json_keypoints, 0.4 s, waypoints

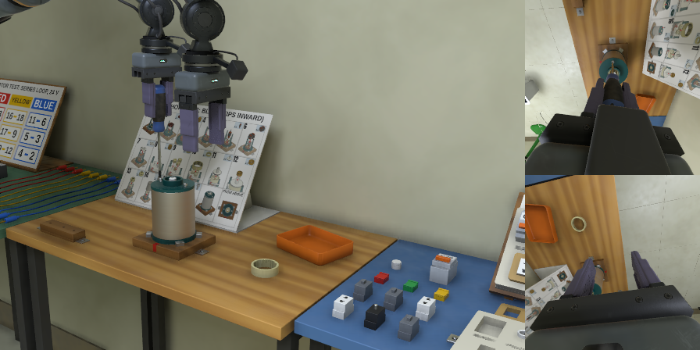R 384 -274 289, 1 0 -100, -93 -37 -1, 62. L 420 -5 301, 0 1 -100, 99 13 0, 30. Base. Camera -109 -1184 514, 54 80 -27, 83 -56 1
{"right": {"points": [383.8, -274.4, 408.9, 422.6, -258.6, 289.2, 346.4, -289.2, 288.6]}, "left": {"points": [420.5, -6.0, 420.9, 444.7, -1.4, 300.8, 395.3, -7.9, 301.0]}, "base": [0.0, 0.0, 0.000]}

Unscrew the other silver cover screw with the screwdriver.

{"right": {"points": [383.8, -274.0, 408.7, 422.6, -258.1, 289.0, 346.4, -288.8, 288.4]}, "left": {"points": [419.9, -5.7, 420.2, 428.0, -12.2, 300.2, 413.5, 2.3, 300.2]}, "base": [0.2, -0.2, 0.000]}
